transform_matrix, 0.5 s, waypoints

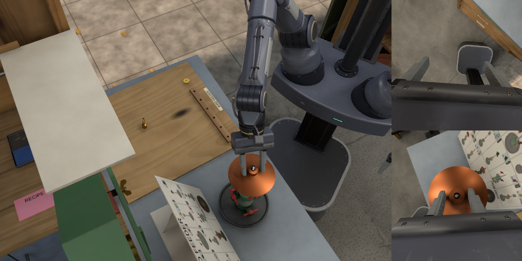R 599 -91 277, 37 34 -87, 68 -74 0, 45. L 423 282 301, 0 0 -100, 0 -100 0, 110. Base. Camera 1114 30 1306, -45 -27 -85, -53 85 0
right matrix: 0.638 0.677 0.366 0.599 0.586 -0.736 0.339 -0.091 0.499 -0.002 -0.867 0.277; gripper: 0.045
left matrix: 1.000 0.000 -0.002 0.423 0.000 -1.000 0.000 0.282 -0.002 0.000 -1.000 0.301; gripper: 0.110
base: 0.000 0.000 0.000

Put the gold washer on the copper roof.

right matrix: 0.644 0.671 0.368 0.586 0.582 -0.742 0.335 -0.104 0.497 -0.002 -0.868 0.300
left matrix: 1.000 0.000 -0.002 0.424 0.000 -1.000 0.000 0.282 -0.002 0.000 -1.000 0.301
